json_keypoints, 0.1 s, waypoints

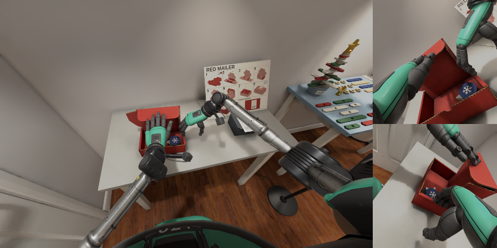R 491 -99 80, -4 3 -100, 10 99 3, 65, tips 15 6 124, 21 87 125, 4 86 125, -13 87 121, -27 88 110. L 452 39 123, 49 0 -87, -87 2 -49, 30, tips 55 -104 74, 27 -143 98, 4 -155 100, -18 -144 98, -40 -123 85. Base. Head -8 46. Camera 95 -12 606, 66 -10 -75, -14 -99 1
{"right": {"points": [496.0, -102.8, 200.1, 486.3, -141.4, 79.1, 495.0, -56.5, 81.4], "thumb": [15.1, 6.4, 124.5], "index": [20.7, 87.4, 125.1], "middle": [4.2, 86.3, 125.0], "ring": [-12.6, 86.8, 121.3], "little": [-27.3, 88.1, 109.6]}, "left": {"points": [393.1, 39.3, 227.7, 430.7, 39.6, 111.1, 474.2, 38.8, 135.8], "thumb": [55.3, -103.9, 74.1], "index": [26.6, -143.0, 97.6], "middle": [4.3, -154.9, 100.1], "ring": [-17.6, -144.4, 98.4], "little": [-40.0, -123.0, 85.4]}, "base": [0.0, 0.0, 0.000], "head": [-0.140, 0.802]}

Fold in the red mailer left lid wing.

{"right": {"points": [497.0, -100.0, 185.1, 485.2, -144.2, 65.9, 494.7, -57.5, 64.7], "thumb": [15.1, 5.8, 124.4], "index": [20.6, 79.4, 126.2], "middle": [3.3, 98.4, 126.2], "ring": [-13.0, 87.6, 121.6], "little": [-27.6, 89.5, 109.5]}, "left": {"points": [405.1, 42.3, 210.0, 446.0, 41.3, 95.8, 476.6, 40.4, 112.1], "thumb": [55.4, -103.8, 74.2], "index": [26.1, -139.0, 101.6], "middle": [4.6, -150.7, 105.4], "ring": [-17.6, -139.4, 102.3], "little": [-40.1, -123.2, 85.6]}, "base": [-0.6, 0.4, 0.000], "head": [-0.136, 0.801]}
